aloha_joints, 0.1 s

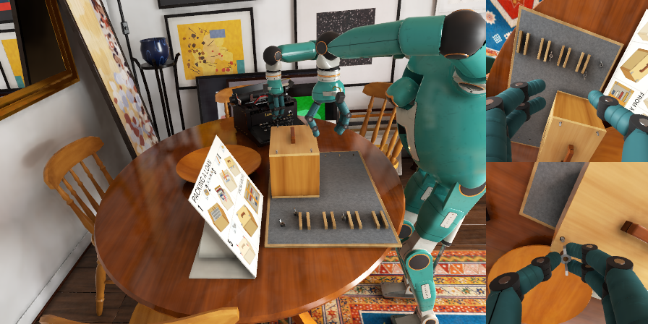R joints 93 34 -66 55 88 -93 -78, 594 -118 246, -1 4 -100, -47 88 4, 4, tips 0 -15 145, 12 6 146, -12 6 147. L joints 119 80 -103 105 -67 81 57, 441 293 337, 0 0 -100, 97 25 1, 49, tips 0 34 146, 12 -33 146, -12 -33 146. Torso joints 481. Base. Camera 567 1273 736, 12 -89 -44, -99 -8 -9
[2.083, 1.403, -1.799, 1.829, -1.176, 1.422, 1.002, 0.39, 0.000, 0.034, 0.146, 0.012, -0.033, 0.146, -0.012, -0.033, 0.146, 1.618, 0.596, -1.155, 0.968, 1.535, -1.628, -1.357, 0.03, 0.000, -0.015, 0.145, 0.012, 0.006, 0.146, -0.012, 0.006, 0.147, 0.481, 0.000, 0.000, 0.000]

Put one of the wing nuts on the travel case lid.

[2.083, 1.403, -1.799, 1.829, -1.176, 1.422, 1.002, 0.40, 0.000, 0.034, 0.146, 0.012, -0.033, 0.146, -0.012, -0.033, 0.146, 1.617, 0.596, -1.155, 0.968, 1.535, -1.628, -1.357, 0.00, 0.000, -0.008, 0.143, 0.012, 0.001, 0.144, -0.012, -0.002, 0.144, 0.481, 0.000, 0.000, 0.000]
